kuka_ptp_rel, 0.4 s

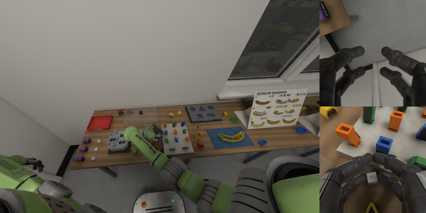R joints -43 8 41 42 84 131 -36, 510 -48 35, 31 -70 -64, -91 -41 0, 0, tips 18 -6 147, 18 7 147, -18 14 146, -18 -17 147. L joints 62 -3 75 43 115 153 31, 292 601 142, -1 0 -100, -93 38 0, 24, tips 18 20 147, 18 -20 147, -18 -20 146, -18 20 147. Torso joints 659. Base. Camera 112 -5 746, 68 -7 -73, -10 -100 0

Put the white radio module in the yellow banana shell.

R: PTP_REL {A1 0.05, A2 -2.18, A3 5.15, A4 0.44, A5 -3.30, A6 3.84, A7 -5.28}
R: GRIP(0.1)
R: SET_thumb({thumb_x 0.0, thumb_y 0.5, thumb_z -1.3})
R: SET_index({index_x 0.0, index_y -0.6, index_z -0.5})
R: SET_middle({middle_x 0.0, middle_y -3.4, middle_z -0.4})
R: SET_ring({ring_x 0.0, ring_y 2.5, ring_z -1.2})
L: PTP_REL {A1 0.03, A2 -0.05, A3 0.04, A4 0.02, A5 0.01, A6 0.01, A7 -0.03}
L: GRIP(24.7)
